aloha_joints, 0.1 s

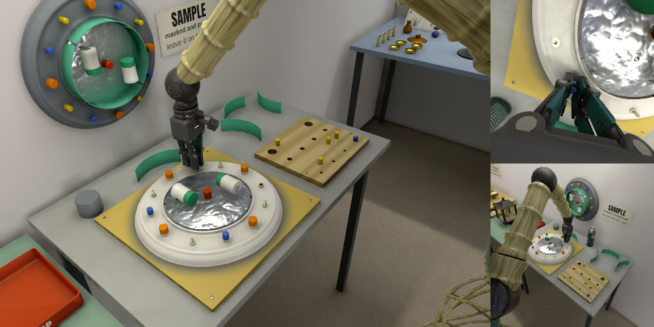R joints 126 8 -9 87 5 -39 11, 825 -377 53, 0 0 -100, 43 90 0, 9. Torso joints 630. Base. Camera 577 495 691, 9 -80 -59, -100 -9 -3
[2.199, 0.134, -0.156, 1.514, 0.080, -0.686, 0.186, 0.08, 0.630, 0.000, 0.000, 0.000]

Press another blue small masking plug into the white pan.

[2.200, 0.133, -0.157, 1.514, 0.080, -0.694, 0.187, 0.27, 0.629, 0.000, 0.000, 0.000]
